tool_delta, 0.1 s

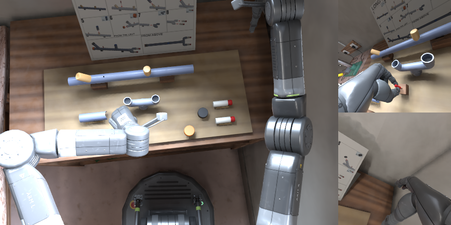R 263 744 479, 0 100 5, 10 -5 99, 96, tips 15 -12 123, 21 106 124, 4 106 125, -13 107 122, -28 104 102. L -136 946 171, 0 100 0, 59 0 -81, 0, tips 15 -37 124, 16 -55 125, 7 -45 63, -10 -42 56, -22 -42 51. Base. Camera 1019, 1 98 21, 100 -1 0

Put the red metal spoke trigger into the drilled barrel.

R500500500t500500500i500500500r500500500 L501493468501500504500t501491497i501509497m500500500r500500500l500500500 B500500500
